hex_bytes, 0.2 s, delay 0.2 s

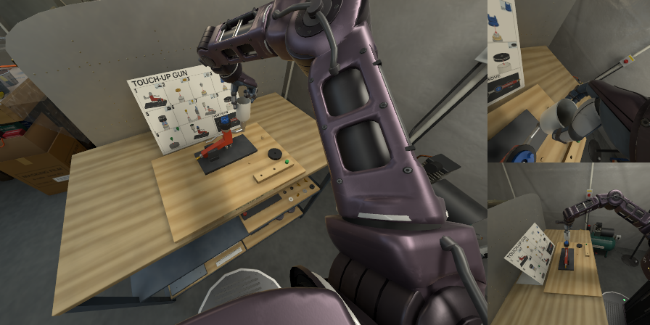R -2 298 515, 0 100 -1, 77 0 64, 54, tips 12 6 105, 20 72 105, 5 72 105, -8 33 52, -18 33 47. Base. Camera 1381, 0 77 64, 100 0 0

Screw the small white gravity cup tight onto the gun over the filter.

7F87F180280780A2AD5558008008008008008008008008008007F47FF800800800800800800
